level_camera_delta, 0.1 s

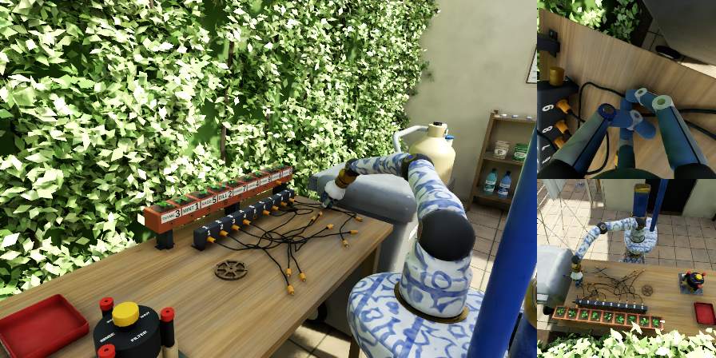R 266 582 1380, -37 84 40, 56 55 -62, 14, tips 0 29 102, 7 3 146, -7 3 146. Base. Camera 602, 1 32 95, 100 -4 0

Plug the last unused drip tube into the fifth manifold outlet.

R504496505500500500498t500500500i499500499m502500499 B500500500
